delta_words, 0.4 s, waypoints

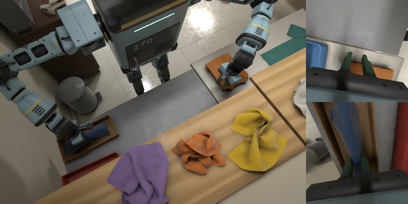R -423 967 198, 0 100 -1, 47 -1 -88, 21. L 312 938 471, -24 97 -11, -47 -1 88, 28. Base. Camera 1045, -5 93 37, 100 6 0

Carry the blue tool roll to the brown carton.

R left 5 down 3 away 8 cw 1 close 5 L left 1 away 1 tipaway 0 B500500500
